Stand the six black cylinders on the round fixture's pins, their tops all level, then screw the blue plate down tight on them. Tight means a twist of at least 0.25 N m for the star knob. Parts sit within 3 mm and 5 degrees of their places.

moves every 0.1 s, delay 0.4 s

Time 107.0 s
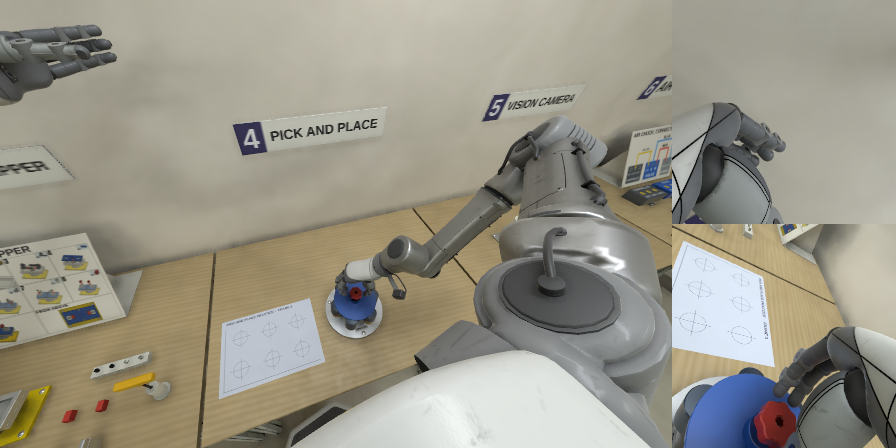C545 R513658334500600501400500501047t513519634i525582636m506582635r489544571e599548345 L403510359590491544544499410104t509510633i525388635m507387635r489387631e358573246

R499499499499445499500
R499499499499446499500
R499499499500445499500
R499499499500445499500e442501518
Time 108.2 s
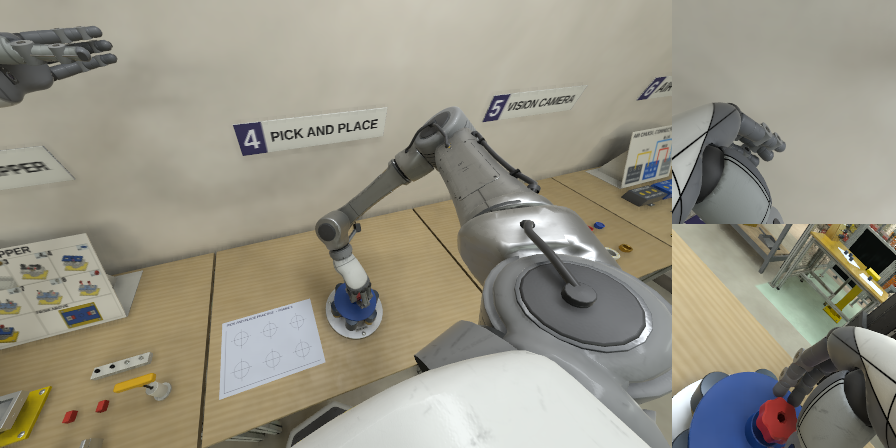C545 R514659334499600500571500429047t513519634i525582636m506582635r489544571e549549361 L403511359590491543544499410104t509510633i525388635m507387635r489387631e358573245

R500499499501445499500e458489494
R500499499501461499500
R501499498501482499500
R501500499
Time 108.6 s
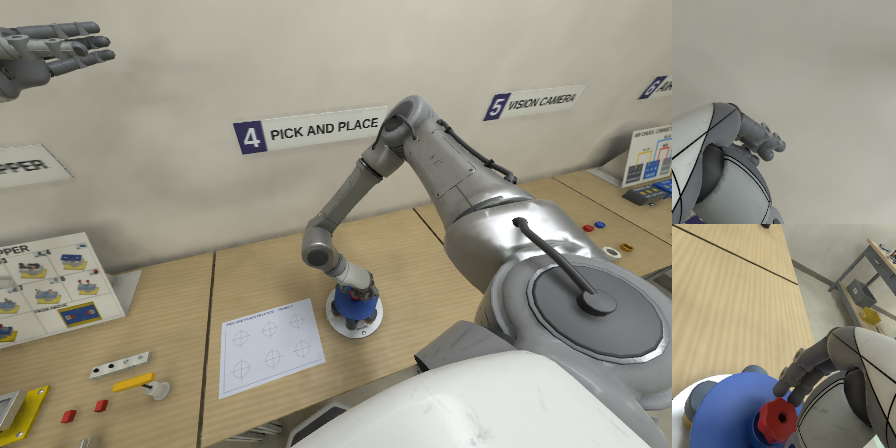C545 R514658334499600500600501501047t513519634i525582636m506582635r489544571e532544361 L403509358590491543544499410104t509510633i525388635m507387635r489387631e358572246

Rt500501500i500499500
Rt501504500i500495500m500496500
Rt501505500i500494500m500495500
R501499499t501505500i500494500m500495500
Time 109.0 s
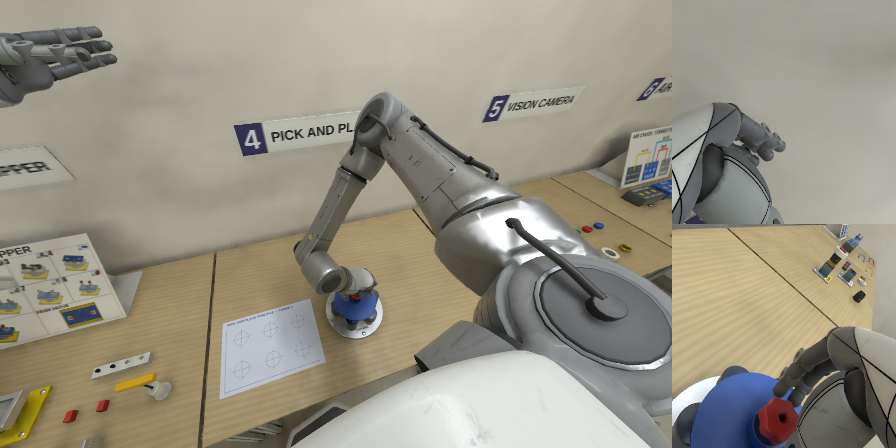C545 R514659334500600500589500545047t513519634i525582636m506582635r489544571e524543360 L403511359590491543544499410104t509510633i525388635m507387635r489387631e358573246

Rt501504500i500494500m500495500
Rt501504500i500499500m501500500
Rt500501500i500497499m500499499
Rt501509498i499493498m500495498r500500499
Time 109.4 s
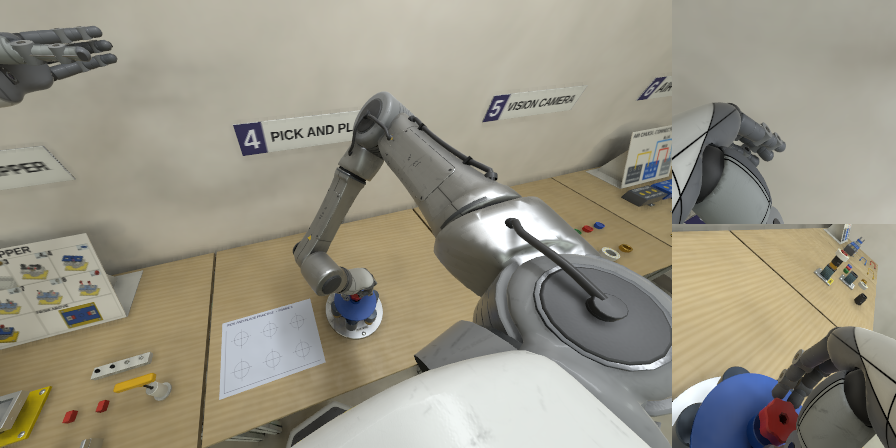C545 R514659334500600500589500545039t514523634i526577636m506578635r489544571e523543359 L403511359590491543544499410104t509510633i525388635m507387635r489387631e358573245

R501499499500501500500t501517496i499489497m500490497r500500497
R501499499500516500500t502522494i498487497m500488497
R501499499500537500500t502521494i498487497r500500497
R501499499500551500500t502521494i498487497r500500497
R501499499500554501500t502521494m499488496r500500497e539508505
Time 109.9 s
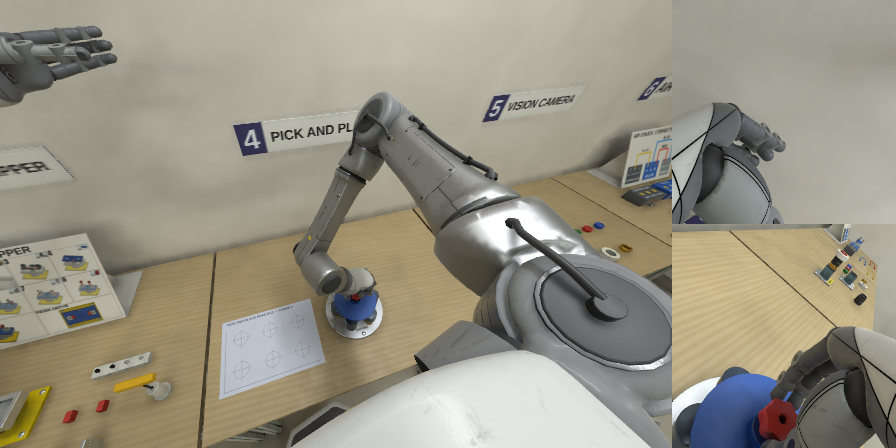C545 R514659334500600500590500544033t515526634i526575635m507576635r489544570e524543359 L403511359590491543544499410104t509510633i525388635m507387635r489387631e358573245

R501499499500554501500t502521494r500501497
R500499499500554501500t502521494r500501497
R500499499500554501500t502521494r500501497
R500499499500554501500t502521494r500501497
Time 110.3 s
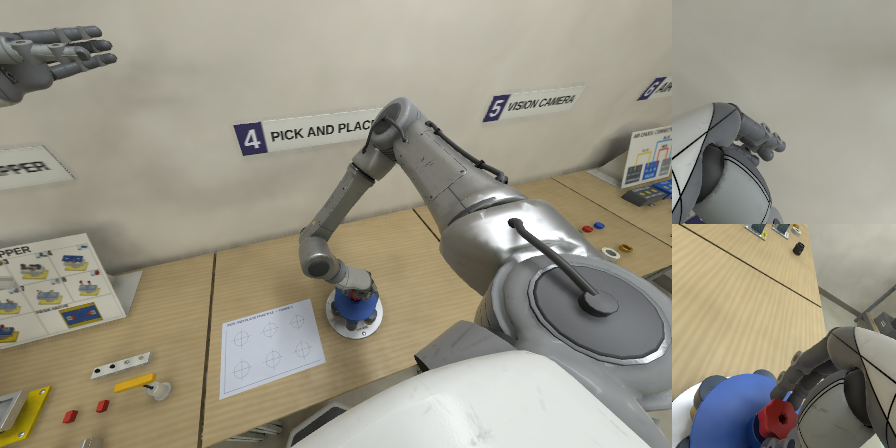C545 R514659334501600500598499482032t515527634i526574636m507576635r489544566e536547361 L403511358590491544544499410104t509510633i525388635m507387635r489387631e358573245

R500499499500554501500t502521494e548507494
R500499499500554501500t502521494r500501498
R500499499500553501500t502521494r500501499
R499499499501554501500t502521494
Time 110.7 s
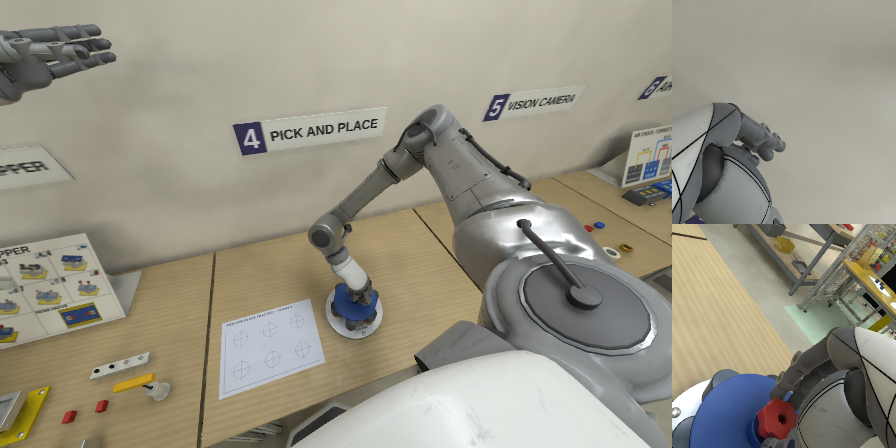C545 R514658334501600500556500417032t515527634i526575636m507576635r489545562e555550361 L403510358590491543544499410104t509510633i525388635m507387635r489387631e358573245

R499499499501554501500t502521494
R499499499501554502500t502521494e545498481
R499499500501554502500t502521494
R499499500501554501500t502522494
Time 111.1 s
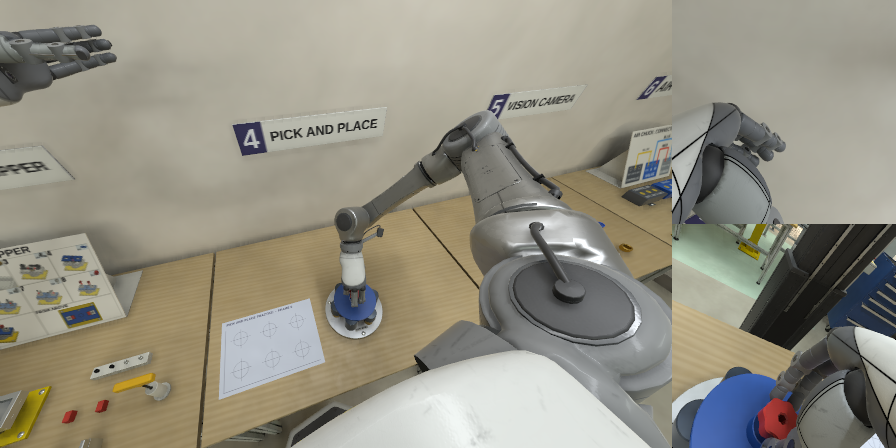C545 R514659334502600500481500402032t515527634i526575636m507576635r489546560e576552356 L403510359590491543544499410104t509510633i525388635m507387635r489387631e358573245

R499499500501554501500t502521494
R499499500501553501500t502522494
R499498501501554501500t502522494m500490497
R498498501502554501500t502522494
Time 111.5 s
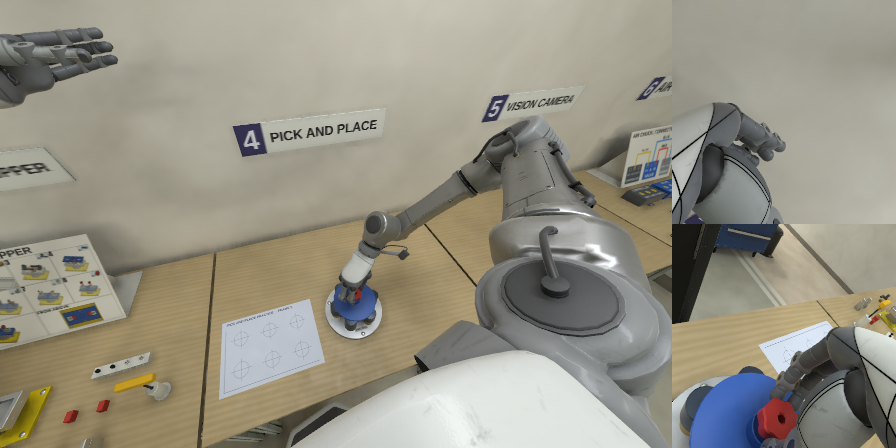C545 R513659334501600499417501445032t515526634i527574636m507576635r489546560e593550349 L403511359590491543544499410104t509510633i525388635m507387635r489387631e357573246

R499499501502554500500t502522494
R500499501502554500500t502523494e492524505
R500499500502554499500t502523494
R500499500502554499500t502523494e476542510
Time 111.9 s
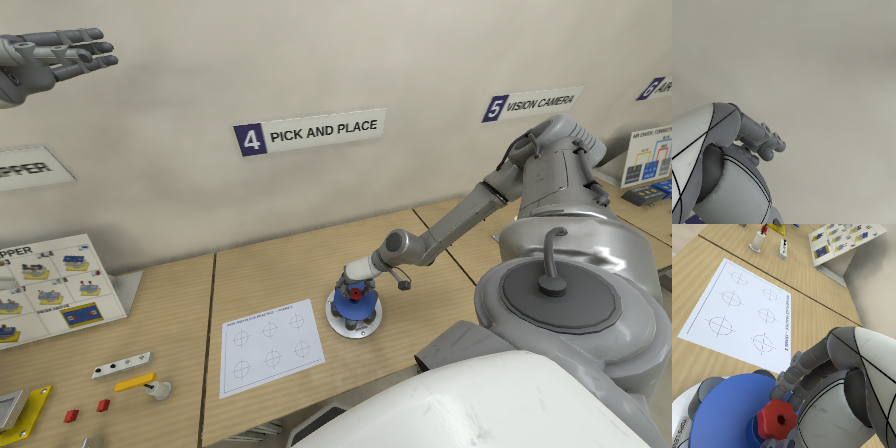C545 R513659334500600498402500520032t514525634i527573636m507574635r489546560e599549346 L402511359590491543544499410104t509510633i525388635m507387635r489387631e358573246

R500499500501554499500t502524493
R500499500502554499500t502524493e464548509
R500499500502555499500t502523493e461545508
R500499500502554499500t503524493
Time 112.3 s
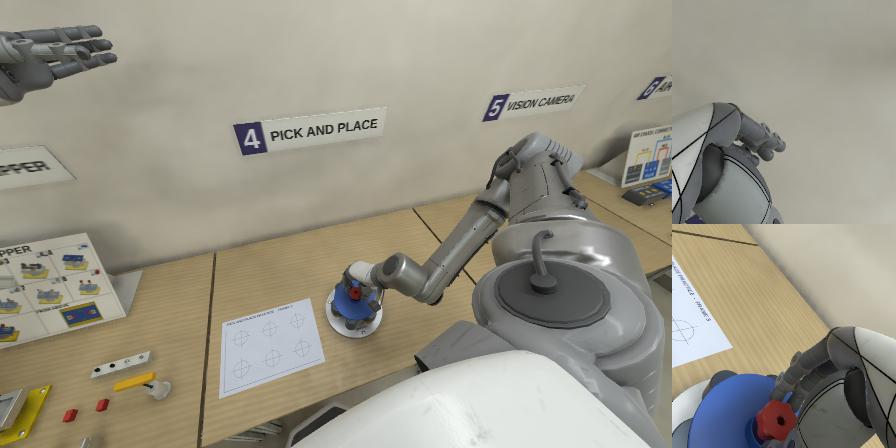C545 R513658334500600498445501584032t514525634i526573635m507574635r489546560e594561348 L402510359590491543544499410104t509510633i525388635m507387635r489387631e358573246

R500499499501538498500t503524493m500492497
R500498499501517498500t503524493i498490497
Rt503523494
Rt502518496i498492498m500495498
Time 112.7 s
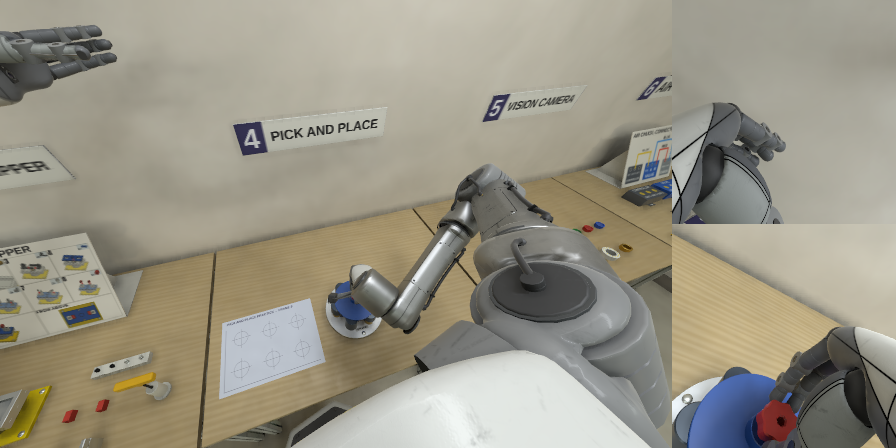C545 R514659334499600499528501596032t514525634i526573635m507574635r489546560e581580350 L403510359590491543544499410104t509510633i525388635m507387635r489387631e358573246

Rt502518496
Rt501508498i499496499m500497499
Rt500500499i501500500m500499500
Rt500499500i500501500m500501500
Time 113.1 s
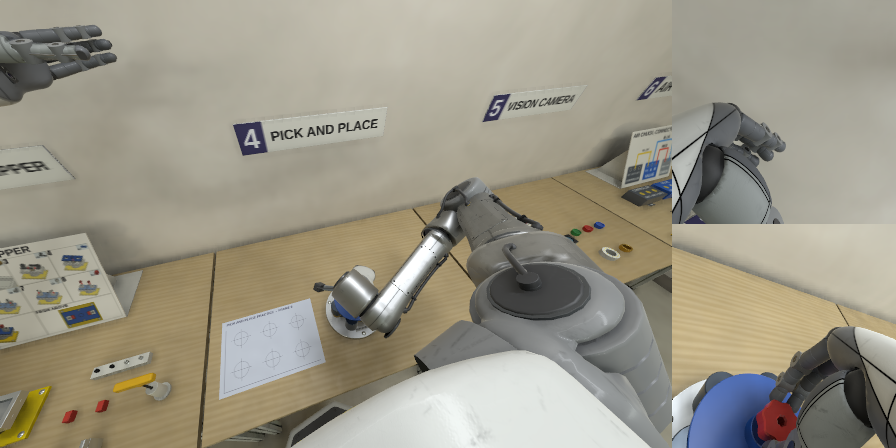C545 R514659334501600500536500593033t514525634i526573635m507574635r489546560e578584349 L403510359590491543544499410104t509510633i525388635m507387635r489387631e358573246

hold
Rt500501500i500501500m500501500
Rt500499500i500502500m500502500
Rt499496500i500505500m500505500r500499502
Ri499505500r500498505
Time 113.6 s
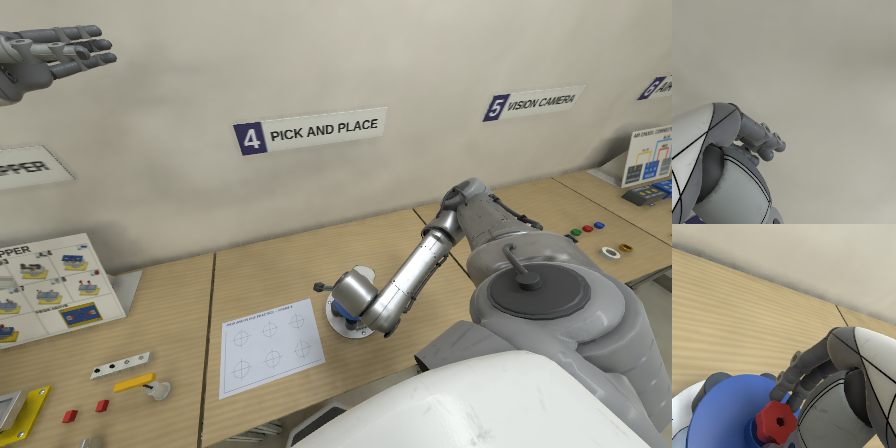C545 R514658334501600500535500594037t514522634i526575636m507576635r489546560e578584349 L403510359590491543544499410104t509510633i525388635m507387635r489387631e358573246

Rt500499500r500497507
Rt500502500r500498507
R501500499t500501500i500502500m500502500r500499505
R501501499500499500500r500500503
R500501499500484500500t500499500e506487503
